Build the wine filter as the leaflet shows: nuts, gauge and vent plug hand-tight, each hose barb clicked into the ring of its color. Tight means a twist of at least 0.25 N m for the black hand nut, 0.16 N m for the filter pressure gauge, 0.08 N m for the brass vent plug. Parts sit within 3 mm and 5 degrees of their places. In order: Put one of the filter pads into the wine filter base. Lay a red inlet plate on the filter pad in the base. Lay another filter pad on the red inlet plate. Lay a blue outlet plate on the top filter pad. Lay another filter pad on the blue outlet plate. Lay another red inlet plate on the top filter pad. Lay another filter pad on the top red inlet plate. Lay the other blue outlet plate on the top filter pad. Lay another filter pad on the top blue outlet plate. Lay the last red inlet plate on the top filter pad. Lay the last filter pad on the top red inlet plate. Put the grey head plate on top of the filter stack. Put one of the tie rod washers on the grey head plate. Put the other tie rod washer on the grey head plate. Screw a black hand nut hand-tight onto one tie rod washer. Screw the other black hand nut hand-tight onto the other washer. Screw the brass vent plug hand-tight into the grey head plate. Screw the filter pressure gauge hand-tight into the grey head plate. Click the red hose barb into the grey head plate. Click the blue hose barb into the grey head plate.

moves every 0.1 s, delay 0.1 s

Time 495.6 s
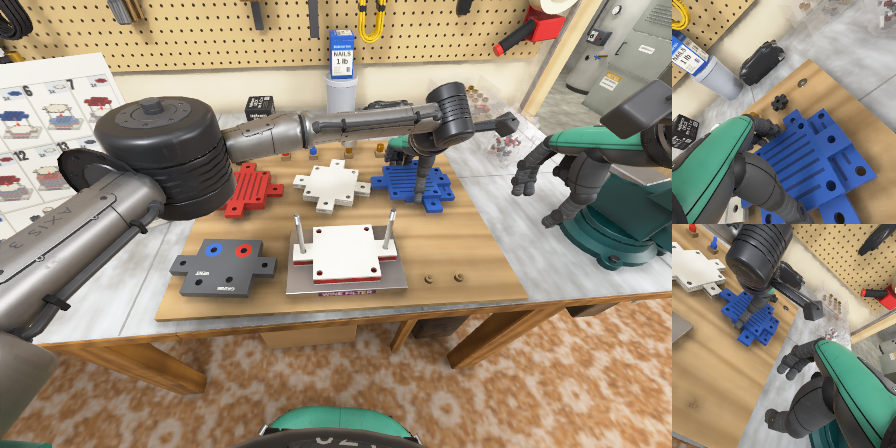C549 R570563314500600500493500600046t515516625i524577625m506577626r490540566l479539560e629533228 L541590359502600501506501400096t515515622i521395624m504396626r488397621l473399604e461538303 E503544

Lr500502501
Lt499489503i500506502
L500504501
Lr500502501
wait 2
L500500500
L500496500r500501500
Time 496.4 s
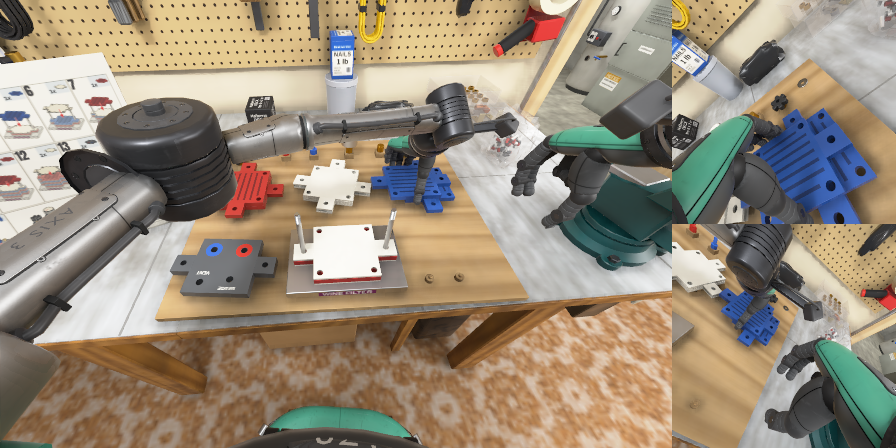C548 R570563314500600500493500600046t515516625i524577625m506577626r490540566l479539560e629533228 L541590359502600501506501400096t515514622i521395625m504396625r488396622l472401605e461538303 E503544

L500489501
L500481500
L500469499
L499459498e499479500
L496453495e495475500
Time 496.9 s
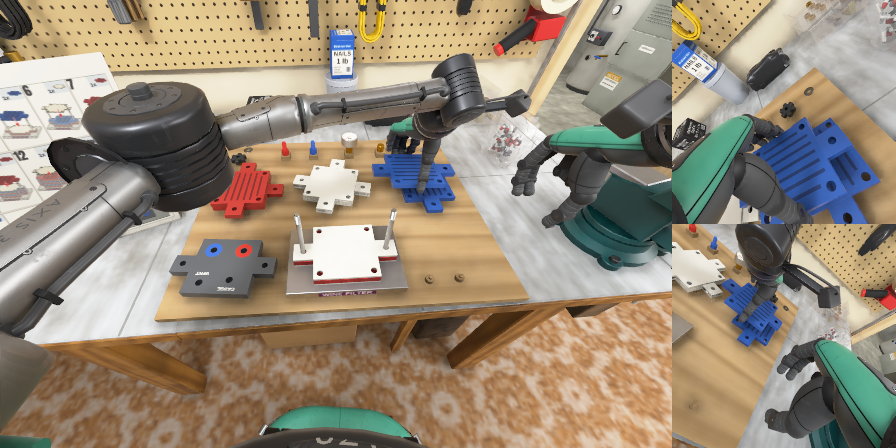C549 R570563314500600500493500600046t515516625i524577625m506577626r490540566l479539560e629533228 L541580359502600501506501400096t515514623i521395625m504396625r488396622l472401605e461535303 E503544

L492452489e489477500
L484459478e477482501
L475470468e467487502
L469483461499500500500e461493502
L468493457e462498501
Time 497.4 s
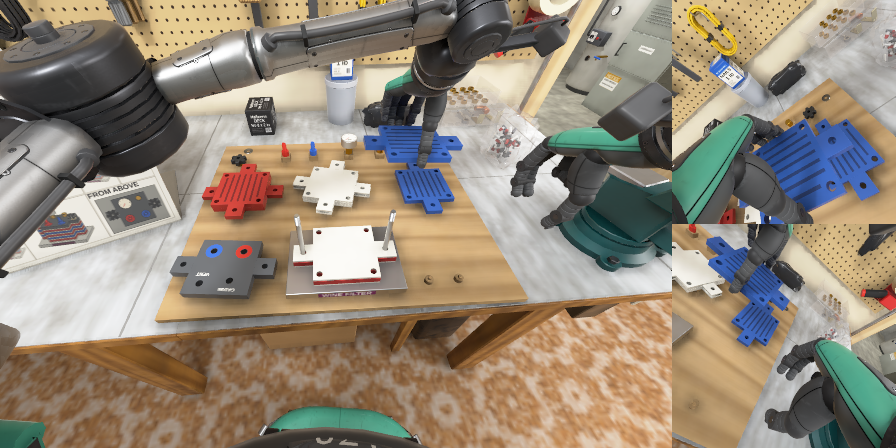C548 R570564314500600500493500600046t515516625i524577625m506577626r490540566l479539560e629533228 L533560348502600502506502400096t515513623i521395625m504396625r488396622l472401605e452525304 E503544

L467498456499500500500e462500499
L467499456
L467499456e466493494
Re500499500 L468500457e467481490
Re500501500 L470499460e470478488
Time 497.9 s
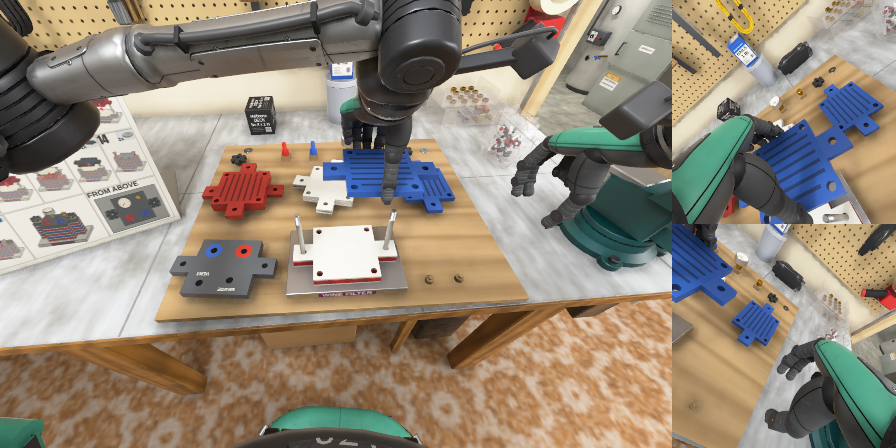C548 R570563314500600500493500600046t515516625i524577625m506577626r490540566l479539560e629533228 L515559325503600502506502400096t515513623i521395625m504396625r488396622l472401605e432523302 E503544

L474501465e475486490
L482503475e484490492
L489505485e489488493
L495504493498500500500e495494496
Le497496498
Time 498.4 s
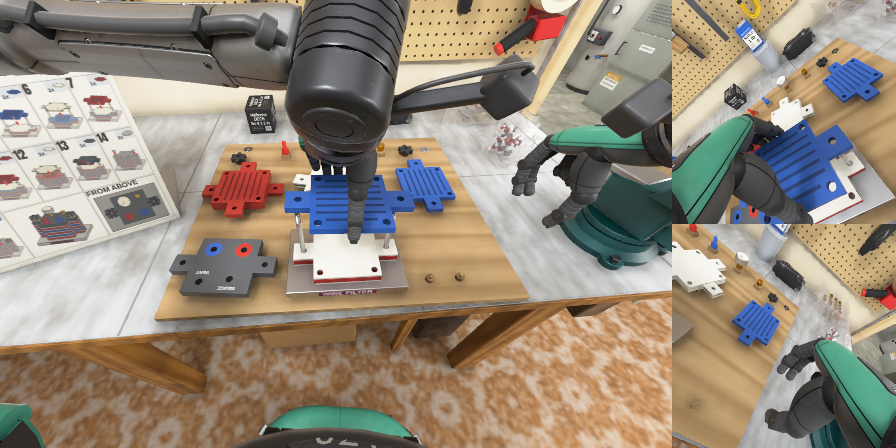C549 R570563314500600500493500600046t515516625i524577625m506577626r490540566l479539560e629533228 L505560311502600501506501400096t515513623i521395625m504396625r488396622l472401605e421515297 E503544

hold
L500500500
hold
hold
L499503500501499498500
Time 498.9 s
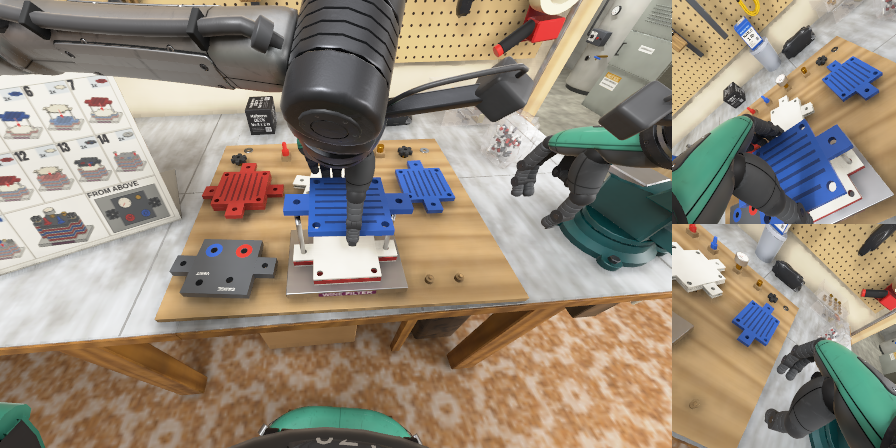C549 R570563314500600500493500600046t515516625i524577625m506577626r490540566l479539560e629533228 L505560311503600500506500400096t515513623i521395625m504396625r488396622l472401605e420514297 E503544

L498505501502498497500
L498504500502499498500
hold
L499500500
hold
